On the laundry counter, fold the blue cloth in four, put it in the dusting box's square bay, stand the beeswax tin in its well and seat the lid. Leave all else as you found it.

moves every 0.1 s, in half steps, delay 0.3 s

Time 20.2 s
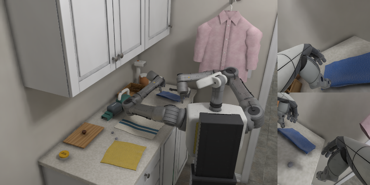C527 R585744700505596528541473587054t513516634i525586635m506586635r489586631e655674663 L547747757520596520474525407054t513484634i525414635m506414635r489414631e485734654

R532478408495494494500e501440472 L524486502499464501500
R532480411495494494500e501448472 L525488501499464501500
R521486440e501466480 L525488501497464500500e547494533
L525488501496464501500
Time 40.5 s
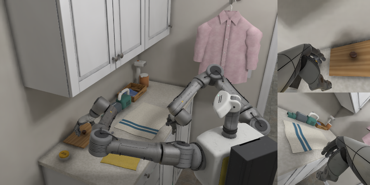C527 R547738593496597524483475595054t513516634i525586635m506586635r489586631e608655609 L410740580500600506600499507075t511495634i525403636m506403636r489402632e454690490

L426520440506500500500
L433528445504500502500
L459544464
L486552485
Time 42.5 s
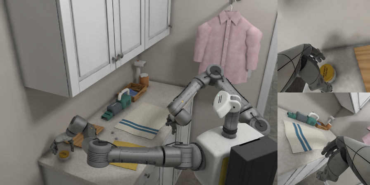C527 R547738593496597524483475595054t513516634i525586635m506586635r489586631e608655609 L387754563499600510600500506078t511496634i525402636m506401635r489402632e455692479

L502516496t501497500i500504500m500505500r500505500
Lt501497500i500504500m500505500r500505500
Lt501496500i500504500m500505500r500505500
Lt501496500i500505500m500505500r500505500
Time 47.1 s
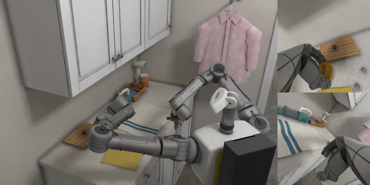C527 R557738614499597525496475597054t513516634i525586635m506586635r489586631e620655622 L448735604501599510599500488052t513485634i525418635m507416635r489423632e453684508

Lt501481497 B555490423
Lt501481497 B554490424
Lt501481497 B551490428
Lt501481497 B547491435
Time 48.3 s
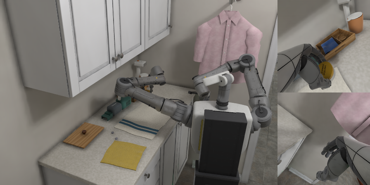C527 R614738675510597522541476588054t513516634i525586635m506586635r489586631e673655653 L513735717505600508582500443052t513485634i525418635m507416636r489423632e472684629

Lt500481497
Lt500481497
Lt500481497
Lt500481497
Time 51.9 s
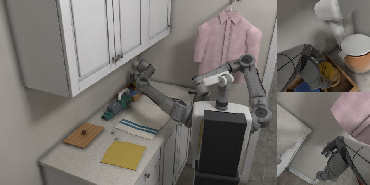C527 R614738675511597522541475588054t513516634i525586635m506586635r489586631e673655653 L491745785506599508579500438052t513486634i525418636m507416635r489423632e505703674

L499540499t499481497
L500538497t499481497
L503526497t499481497
L503516497t499481497
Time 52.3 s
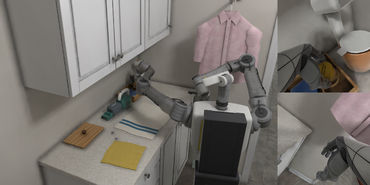C527 R614738675511597522541475588054t513516634i525586635m506586635r489586631e673655653 L491753786506599508579500438052t513486634i525418635m507416635r489423632e505706675

L502512496t499481497
L500510494t499481497
L502504496t499481497
Lt499481497
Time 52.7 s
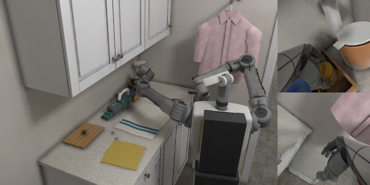C527 R614738675511597522541475588054t513516634i525586635m506586635r489586631e673655653 L491757786506599508579500438052t513486634i525418635m507416635r489423632e506709675

Lt499481497m500507499
Lt499481497
Lt499487498i499507499m500505499
Lt500497500i500502500m500501500
Lt500501500i500499500m500499500r500499500
hold
Li500499500m500499500r500498500
Lt500501500i500499500m500499500r500498500
Lt499503500i500496500m500496500r500496500
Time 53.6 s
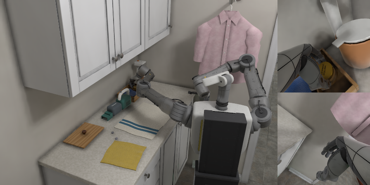C527 R614738675511597522541475588054t513516634i525586635m506586635r489586631e673655653 L491758786506599508579500438057t512488634i525416636m507414636r489422632e506709675

Lt499506500i500491500m500494500r500491500
Lt499504500i500493500r500489500
Lt500501500r500490500
Lt500498500
hold
L502490496
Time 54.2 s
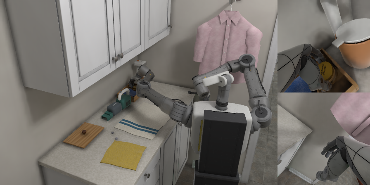C527 R614738675511597522541475588054t513516634i525586635m506586635r489586631e673655653 L491758786506599508579500438068t512492634i525409636m507408636r489411632e505710675

L502466496t500499500
L503446494
L506436489e504468502
L515442475
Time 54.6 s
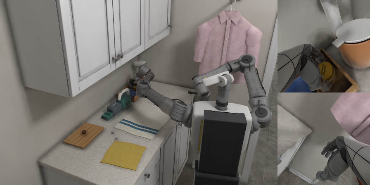C527 R614738675511597522541475588054t513516634i525586635m506586635r489586631e673655653 L491756786506599508579500438066t512491634i525408636m507408636r489408632e505708675

L532452449497496503500
L544466424494494503500
L550476413494494503500
L552478412493494501500
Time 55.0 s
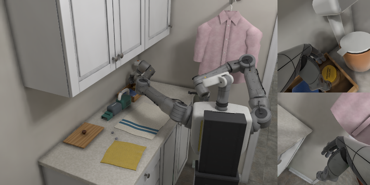C527 R614738675511597522541475588054t513516634i525586635m506586635r489586631e673655653 L493745783506599509579501439066t512490634i525408636m507408636r489408632e501701671

L553478413493494501500
L555480415493494501500
L555480412491494502500
L553480410491494502500e485478481
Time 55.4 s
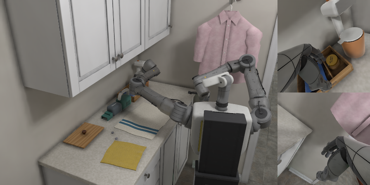C527 R614738675511597522541475588054t513516634i525586635m506586635r489586631e673655653 L503740765503600506582501443066t512490634i525408636m507408636r489408632e491697661

L552478412493494501500
L547482424493494501500
L529490455
hold
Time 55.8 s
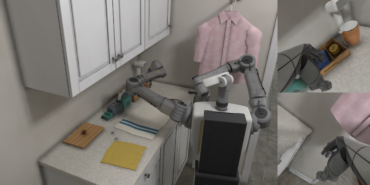C527 R614737675511597522541475588054t513516634i525586635m506586635r489586631e673655653 L514736747500600503585501447066t512490634i525408636m507408636r489408632e486692655

L503498497
hold
B499500500
B492500503
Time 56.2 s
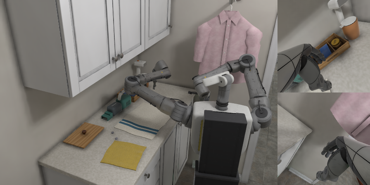C527 R614738675511597522541475588054t513516634i525586635m506586635r489586631e673655653 L519735739500600501586500448066t512490634i525408636m507408636r489408632e486692655

B481501507
B469501510
B458501514
B448501517
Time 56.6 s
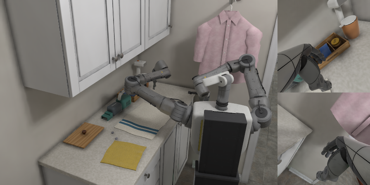C527 R613738674510597522541476588054t513516634i525586635m506586635r489586631e671655650 L518735737500600500586500449066t512490634i525408636m507408636r489408632e484692650

B441501520
B437501521
B434501523
B433501523
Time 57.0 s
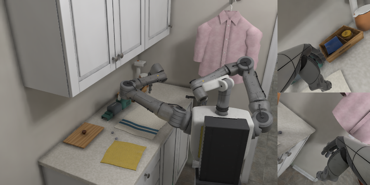C527 R602737651509597523536475590054t513516634i525586635m506586635r489586631e662655632 L504735709500600500589500453066t512490634i525408636m507408636r489408632e475692623

B435501522
B440501520
B448501518
B456501515
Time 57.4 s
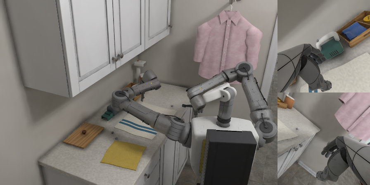C527 R592738626508597523531475592054t513516634i525586635m506586635r489586631e652655608 L490735678500600500591500459066t512490634i525408636m507408636r489408632e466692586

B466501512
B478501508
B490500503
hold
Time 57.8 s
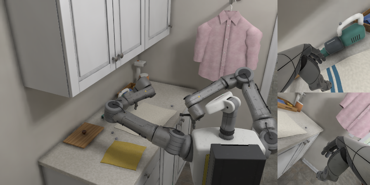C527 R584737604507597524526475593054t513516634i525586635m506586635r489586631e646655591 L480735651500600500593500463066t512490634i525408636m507408636r489408632e461692561

hold
hold
hold
hold
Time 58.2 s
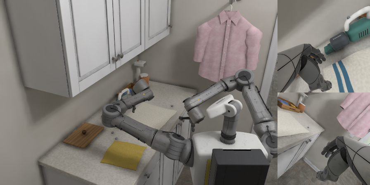C527 R583738601506597523525476594054t513516634i525586635m506586635r489586631e645655589 L479735647500600500593500464066t512490634i525408636m507408636r489408632e461692558

hold
hold
L463502483500502500500t500499500i500501500m500502500r500501500
L421506464500504500500t501495500i500504500m500505500r500505500
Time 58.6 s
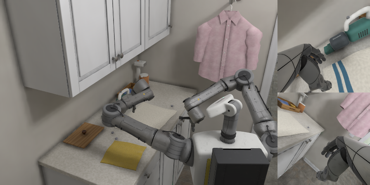C527 R583737600507597524525475594054t513516634i525586635m506586635r489586631e645655589 L478735646500600500593500464066t512490634i525408636m507408636r489408632e460692558

L400508453500506500500i500505500m500505500
L401508455t501495500m500504500r500504500
L404508458501504501500t500497500
L407508461501506501500t500491499i499505499m500503499
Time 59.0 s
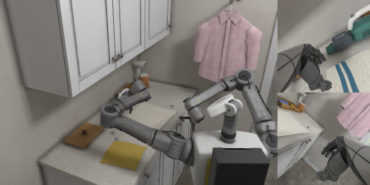C527 R583738600506597524525475594054t513516634i525586635m506586635r489586631e645655589 L465736641500600500592500462059t512487634i525412636m507412636r489412632e455690547

L405508459500506500500t500501500i500501500m500501500
L404508458500504500500t500501500
L406508456501504501500m500499500
L406508456501504501500
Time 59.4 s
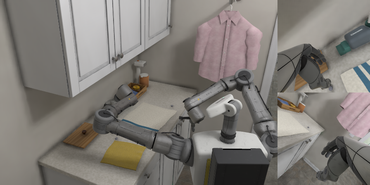C527 R583738601506597524525475594054t513516634i525586635m506586635r489586631e645655589 L447738634500600500591500458050t513481634i525416635m507415635r489413632e452687532

L404508458501504501500
L405510459501506501500
L408514459500506500500
L415520461501504501500
